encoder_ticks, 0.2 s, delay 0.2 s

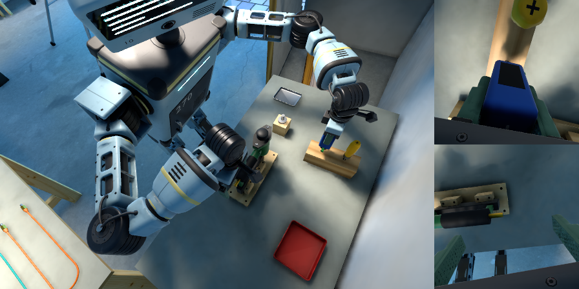R joints 109 47 -77 122 -85 100 -111, 408 -192 1035, 1 1 -100, 10 -99 -1, 110. L joints 109 24 -92 72 -91 86 -127, 590 147 940, -1 0 -100, 7 -100 0, 42. Torso joints 450. Base. Camera 594 -385 1673, -40 35 -85, 82 56 -15
3292,2587,1173,3433,1075,3185,782,110,3283,2318,1001,2871,1012,3031,602,42,450,0,0,2048

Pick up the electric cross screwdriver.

3292,2588,1173,3434,1075,3184,782,110,3363,2317,1042,2870,1062,3120,604,32,450,0,0,2048
